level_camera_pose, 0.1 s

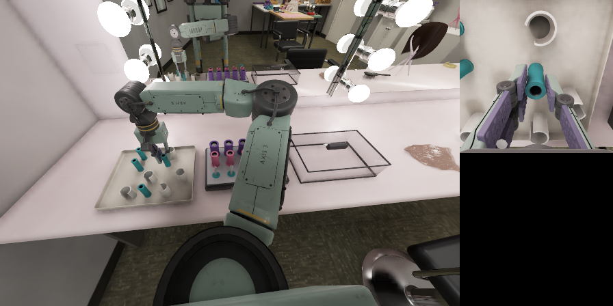R -255 457 383, 0 100 0, 100 0 10, 22. Base. Head -6 49. Camera 534, 0 75 66, 100 0 0
R436614346500600500600500510022 B500500500 E500500

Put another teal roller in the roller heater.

R437604346500600500600500510018
